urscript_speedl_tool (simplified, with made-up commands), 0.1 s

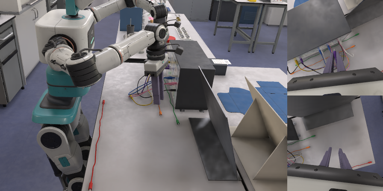R 87 521 919, 13 99 -5, -39 0 -92, 30. L 139 523 1282, 21 98 -6, -25 -1 -97, 11. Base. Camera 1593, 3 48 87, 100 -5 0

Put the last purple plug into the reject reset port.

right: speedl(in_tool([0.000, 0.000, 0.000, 0.00, 0.00, 0.00]), a=5)
right: rq_move(196)
left: speedl(in_tool([-0.030, -0.243, 0.038, 0.16, 0.00, -0.49]), a=5)
left: rq_move(254)
set_base([0.000, 0.000, 0.00])
